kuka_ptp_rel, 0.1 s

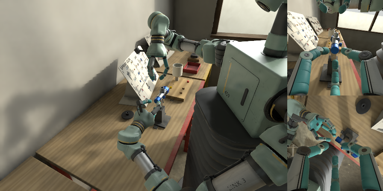R joints 78 62 -44 131 -110 120 -30, 359 -227 283, 10 37 -92, -45 -81 -38, 38, tips 0 -27 146, 23 14 146, -23 13 147. L joints 45 12 -57 86 -74 75 -150, 373 -162 166, -48 -88 -1, -70 38 60, 35, tips 0 25 147, 22 -13 147, -22 -12 147. Torso joints 400. Base. Camera 412 449 644, 1 -82 -57, -100 3 -6

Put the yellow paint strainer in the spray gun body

R: PTP_REL {A1 0.03, A2 -0.05, A3 0.00, A4 0.04, A5 -0.01, A6 0.03, A7 0.07}
R: GRIP(38.1)
L: PTP_REL {A1 1.53, A2 4.05, A3 -0.05, A4 5.15, A5 -1.86, A6 -1.27, A7 5.09}
L: GRIP(35.2)
